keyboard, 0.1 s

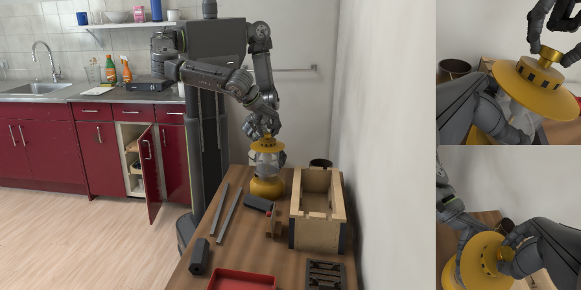R 140 402 1082, -2 100 -1, 96 2 28, 22, tips 12 24 104, 20 58 105, 6 59 105, -8 34 54, -18 33 49. L 147 504 1091, -31 46 -83, -94 1 35, 74, tips 13 3 105, 18 -85 106, 4 -83 106, -10 -79 102, -23 -79 90. Base. Camera 624, -2 37 93, 100 5 0

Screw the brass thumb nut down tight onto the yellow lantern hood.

R> w1 e10 x16 middle 0 -1 0 little 1 0 -1 L> x15
